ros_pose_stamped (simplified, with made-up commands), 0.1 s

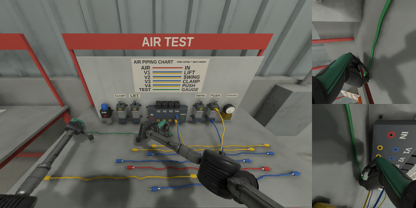R 580 -87 863, -3 -77 -63, 100 -3 0, 7, tips 15 32 124, 16 64 125, 6 44 75, -10 40 66, -22 39 60. L 603 554 863, 2 76 -65, -100 2 0, 8, tips 15 -31 124, 15 -63 125, 6 -43 74, -10 -41 66, -21 -40 59. Base. Head 0 30. Camera 116 0 1394, 84 0 -54, 0 -100 0
right_pose: {position: {x: 0.5804, y: -0.0870, z: 0.8629}, orientation: {x: 0.649, y: 0.628, z: -0.309, w: 0.298}}
right_gripper: {position: 0.0066}
right_thumb: {thumb_x: 0.0151, thumb_y: 0.0323, thumb_z: 0.1244}
right_index: {index_x: 0.0156, index_y: 0.0639, index_z: 0.1251}
right_middle: {middle_x: 0.0057, middle_y: 0.0440, middle_z: 0.0746}
right_ring: {ring_x: -0.0101, ring_y: 0.0402, ring_z: 0.0659}
right_little: {little_x: -0.0216, little_y: 0.0388, little_z: 0.0596}
left_pose: {position: {x: 0.6028, y: 0.5538, z: 0.8627}, orientation: {x: -0.634, y: 0.650, z: 0.293, w: 0.299}}
left_gripper: {position: 0.0076}
left_thumb: {thumb_x: 0.0153, thumb_y: -0.0307, thumb_z: 0.1241}
left_index: {index_x: 0.0154, index_y: -0.0633, index_z: 0.1252}
left_middle: {middle_x: 0.0059, middle_y: -0.0432, middle_z: 0.0739}
left_ring: {ring_x: -0.0098, ring_y: -0.0406, ring_z: 0.0659}
left_little: {little_x: -0.0212, little_y: -0.0396, little_z: 0.0594}
base: {forward: 0.0000, left: 0.0000, turn_left: 0.000}
head: {pan: -0.002, tilt: 0.520}

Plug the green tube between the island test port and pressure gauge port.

right_pose: {position: {x: 0.5805, y: -0.0864, z: 0.8622}, orientation: {x: 0.649, y: 0.629, z: -0.308, w: 0.297}}
right_gripper: {position: 0.0016}
right_thumb: {thumb_x: 0.0151, thumb_y: 0.0363, thumb_z: 0.1245}
right_index: {index_x: 0.0156, index_y: 0.0603, index_z: 0.1251}
right_middle: {middle_x: 0.0056, middle_y: 0.0441, middle_z: 0.0746}
right_ring: {ring_x: -0.0102, ring_y: 0.0403, ring_z: 0.0659}
right_little: {little_x: -0.0213, little_y: 0.0388, little_z: 0.0596}
left_pose: {position: {x: 0.6023, y: 0.5540, z: 0.8610}, orientation: {x: -0.637, y: 0.648, z: 0.294, w: 0.297}}
left_gripper: {position: 0.0034}
left_thumb: {thumb_x: 0.0154, thumb_y: -0.0329, thumb_z: 0.1241}
left_index: {index_x: 0.0154, index_y: -0.0593, index_z: 0.1252}
left_middle: {middle_x: 0.0057, middle_y: -0.0434, middle_z: 0.0742}
left_ring: {ring_x: -0.0098, ring_y: -0.0406, ring_z: 0.0652}
left_little: {little_x: -0.0209, little_y: -0.0396, little_z: 0.0595}
base: {forward: 0.0000, left: 0.0002, turn_left: 0.000}
head: {pan: 0.001, tilt: 0.518}
